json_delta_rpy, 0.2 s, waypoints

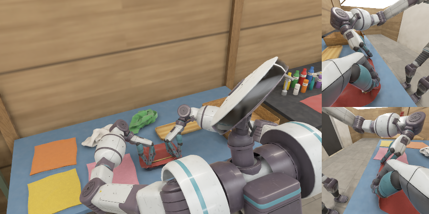R 644 -41 861, -53 0 -85, 6 100 -4, 0, tips 21 51 153, 31 61 154, 4 61 154. L 660 126 859, -52 0 -85, 5 100 -3, 0, tips 19 -50 153, 30 -59 154, 5 -62 155. Base. Camera -342 420 1898, 78 -30 -55, -38 -92 -4

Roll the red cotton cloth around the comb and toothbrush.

{"right": {"position": {"x": 32.3, "y": -0.4, "z": -8.0}, "rotation": {"roll": -1.1, "pitch": 11.3, "yaw": -1.2}, "thumb": {"thumb_x": 5.1, "thumb_y": 33.7, "thumb_z": -15.6}, "index": {"index_x": -3.0, "index_y": -22.5, "index_z": -11.0}, "middle": {"middle_x": 2.9, "middle_y": -10.5, "middle_z": -5.7}}, "left": {"position": {"x": 34.2, "y": -1.2, "z": -10.0}, "rotation": {"roll": -0.7, "pitch": 11.4, "yaw": -0.9}, "thumb": {"thumb_x": 6.2, "thumb_y": -32.7, "thumb_z": -15.3}, "index": {"index_x": -2.3, "index_y": 20.7, "index_z": -9.9}, "middle": {"middle_x": 2.0, "middle_y": 12.6, "middle_z": -6.9}}, "base": {"forward": 0.6, "left": -0.3, "turn_left": 0.0}}
